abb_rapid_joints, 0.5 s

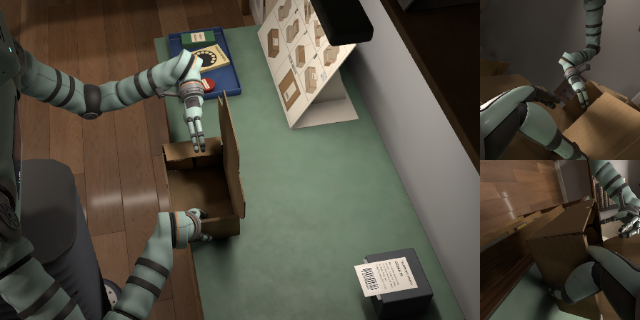R joints 36 45 -35 116 70 -69 -23, 482 -112 817, 49 -5 -87, 6 100 -2, 5, tips 11 31 103, 18 48 104, 3 49 105. L joints 37 21 0 93 123 -105 -26, 492 99 901, 3 -56 -83, -2 83 -56, 81, tips 12 10 103, 18 -88 105, 3 -88 105. Torso joints 206. Base. Camera 399 -1007 2095, 12 65 -75, 98 -19 -1
T_ROB_R: MoveAbsJ [35.5,44.8,-35.3,116.1,69.9,-68.7,-22.6], vmax, fine, tool0;
T_ROB_R: g_MoveTo 5.1;
T_ROB_R: Set_thumb [11.0,30.6,103.4];
T_ROB_R: Set_index [17.5,47.8,104.2];
T_ROB_R: Set_middle [3.1,48.8,105.1];
T_ROB_L: MoveAbsJ [36.8,21.0,-0.1,93.5,122.5,-104.6,-26.0], vmax, fine, tool0;
T_ROB_L: g_MoveTo 80.6;
T_ROB_L: Set_thumb [11.9,9.7,103.5];
T_ROB_L: Set_index [18.1,-87.9,104.6];
T_ROB_L: Set_middle [3.1,-88.2,105.2];
Set_torso [206.1];
Set_base [0.0,0.0,0.0];

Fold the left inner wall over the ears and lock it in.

T_ROB_R: MoveAbsJ [35.4,44.6,-35.5,116.0,69.7,-68.6,-22.7], vmax, fine, tool0;
T_ROB_R: g_MoveTo 0.4;
T_ROB_R: Set_thumb [13.7,44.4,98.4];
T_ROB_R: Set_index [17.6,45.8,103.6];
T_ROB_R: Set_middle [3.2,46.2,104.1];
T_ROB_L: MoveAbsJ [35.8,18.9,0.6,91.9,123.0,-104.0,-28.9], vmax, fine, tool0;
T_ROB_L: g_MoveTo 64.2;
T_ROB_L: Set_thumb [16.2,-9.6,107.1];
T_ROB_L: Set_index [18.0,-87.7,104.7];
T_ROB_L: Set_middle [3.2,-88.4,105.2];
Set_torso [205.1];
Set_base [-0.1,0.0,0.0];
